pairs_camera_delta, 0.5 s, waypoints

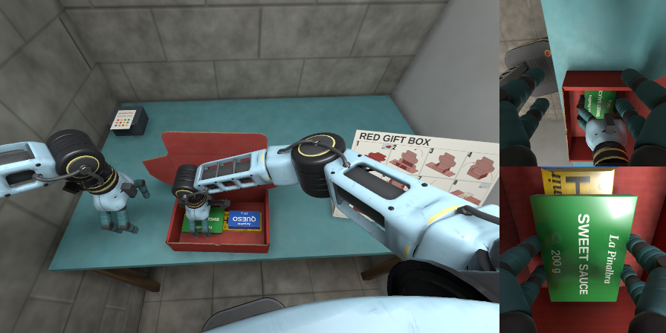R -145 167 705, 0 58 81, -3 81 -58, 78, tips 19 -46 131, 19 48 132, -19 48 132, -19 -46 132. L -290 110 548, 0 58 81, 2 -81 58, 76, tips 19 46 131, 19 -46 131, -19 -46 131, -19 46 131. Base. Head -15 54. Camera 1510, 0 -59 -81

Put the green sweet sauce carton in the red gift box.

R: position x=+1 y=-1 z=+0 rotation rx=+0.1 ry=+0.0 rz=+0.0 grip=+20 thumb thumb_x=+0 thumb_y=-12 thumb_z=+0 index index_x=+0 index_y=+11 index_z=+0 middle middle_x=+0 middle_y=+11 middle_z=+0 ring ring_x=+0 ring_y=-12 ring_z=+0 | L: position x=+0 y=+0 z=+0 rotation rx=+0.0 ry=-0.1 rz=+0.1 grip=+1 thumb thumb_x=+0 thumb_y=+0 thumb_z=+0 index index_x=+0 index_y=+0 index_z=+0 middle middle_x=+0 middle_y=+0 middle_z=+0 ring ring_x=+0 ring_y=+1 ring_z=+0 | base forward=+0 left=+0 turn_left=+0.0 | head pan=+0.1 tilt=+0.0
